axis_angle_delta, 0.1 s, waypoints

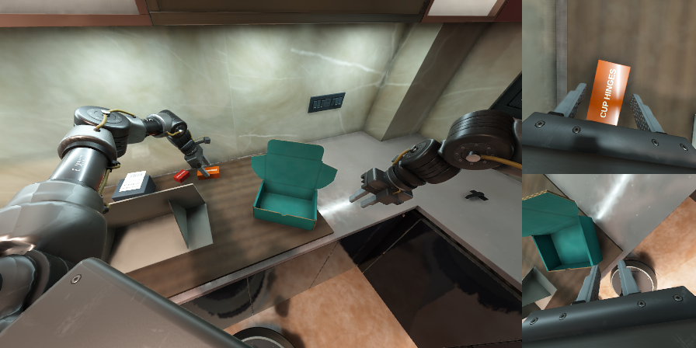R 560 -120 191, 12 35 -93, 11 -93 -34, 30. L 636 523 59, 24 -26 -94, -84 -53 -7, 75. Base. Head 22 42. Camera 128 32 613, 69 28 -67, 37 -93 0

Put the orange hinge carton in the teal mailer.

right position: 0.0 0.0 0.0; rotation: -0.49 -0.86 0.15 0.8
left position: 0.3 -0.3 -2.4; rotation: 0.48 -0.81 0.33 0.1
base: 0.0 0.0 0.0
head: -0.8 0.0
